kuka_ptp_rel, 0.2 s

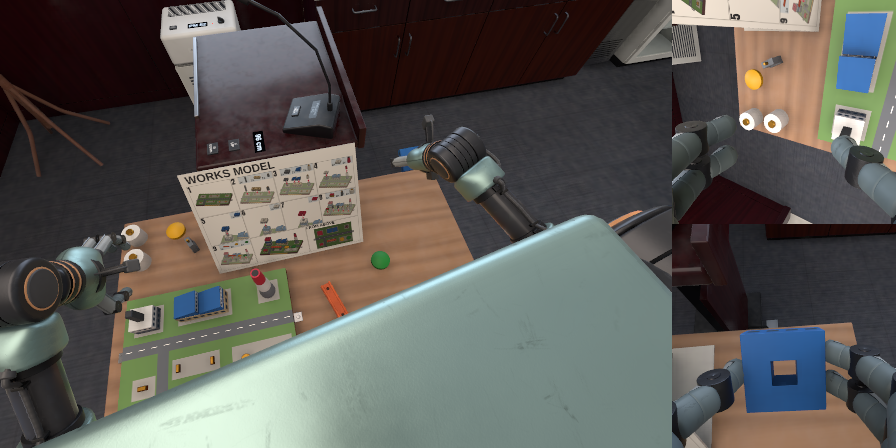R joints -12 35 121 14 -71 120, 490 -384 242, 60 -17 -78, -21 -98 5, 49, tips 0 -33 145, 12 33 147, -12 33 146. L joints -6 16 139 13 -105 3, 425 265 305, 46 0 -89, -88 16 -45, 66, tips 0 42 145, 12 -41 147, -12 -41 147. Torso joints 888. Base. Camera 110 -25 830, 43 -18 -89, -38 -92 0

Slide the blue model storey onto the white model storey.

R: PTP_REL {A1 -1.01, A2 0.41, A3 1.59, A4 -1.19, A5 0.50, A6 1.47}
R: GRIP(33.5)
L: GRIP(66.5)
